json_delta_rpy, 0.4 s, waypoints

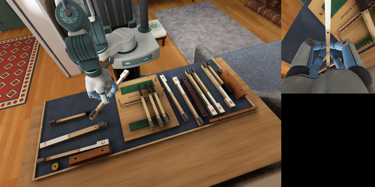R 387 -159 124, 1 -1 -100, 100 2 1, 16, tips 0 -18 156, 17 0 157, 0 17 156, -18 0 156. Base. Camera 751 -75 621, -55 11 -83, 29 96 -6

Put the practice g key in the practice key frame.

{"arm": {"position": {"x": 45.0, "y": 97.8, "z": 6.1}, "rotation": {"roll": 0.2, "pitch": 0.3, "yaw": 29.0}, "grip": 0.01, "thumb": {"thumb_x": 0.0, "thumb_y": 17.0, "thumb_z": -9.4}, "index": {"index_x": -26.9, "index_y": 0.0, "index_z": -17.0}, "middle": {"middle_x": 0.0, "middle_y": -24.7, "middle_z": -15.3}, "ring": {"ring_x": 26.6, "ring_y": 0.0, "ring_z": -16.3}}}
